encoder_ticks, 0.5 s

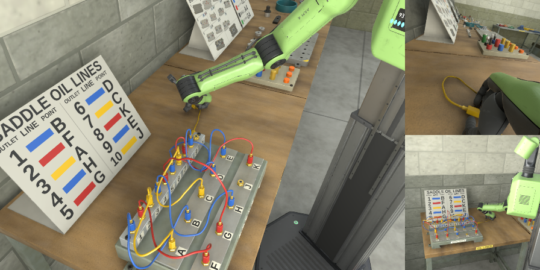R joints 6 33 64 -101 163, 299 -544 -4, 8 -39 -92, -98 -20 0, 14, tips 18 27 106, 17 68 107, 6 43 74, -10 40 66. Torso joints 868. Base. Camera 810 293 706, -42 -63 -65, -84 54 3
2117,2419,2776,901,3908,14,18,27,106,17,68,107,6,43,74,-10,40,66,868,0,0,2048

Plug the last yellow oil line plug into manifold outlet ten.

2116,2419,2773,904,3908,7,18,30,106,18,62,107,6,43,75,-10,40,65,868,0,0,2048
